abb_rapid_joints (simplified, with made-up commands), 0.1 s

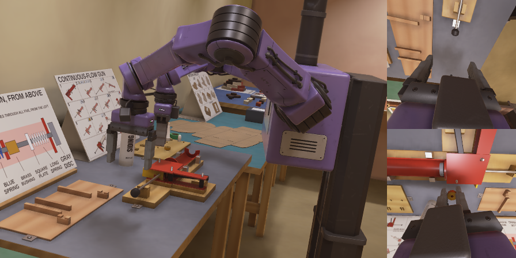R joints 100 41 78 114 -54 -99 -79, 435 -110 123, 0 -1 -100, -3 100 -1, 22. L joints 135 44 40 113 -43 -78 -29, 462 212 144, -1 -1 -100, -98 19 0, 87. Torso joints 769. Base. Camera 228 1367 492, 7 -98 -21, -99 -10 12
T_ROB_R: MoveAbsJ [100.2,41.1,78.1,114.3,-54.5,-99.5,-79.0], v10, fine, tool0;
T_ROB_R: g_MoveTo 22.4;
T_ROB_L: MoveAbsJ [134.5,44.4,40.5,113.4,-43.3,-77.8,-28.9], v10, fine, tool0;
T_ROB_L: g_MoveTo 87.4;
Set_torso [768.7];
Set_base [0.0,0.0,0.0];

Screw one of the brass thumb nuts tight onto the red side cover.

T_ROB_R: MoveAbsJ [95.7,38.5,78.0,113.5,-59.7,-96.4,-80.4], v200, fine, tool0;
T_ROB_R: g_MoveTo 15.0;
T_ROB_L: MoveAbsJ [134.2,44.2,40.4,113.4,-43.9,-77.3,-28.7], v20, fine, tool0;
Set_torso [772.6];
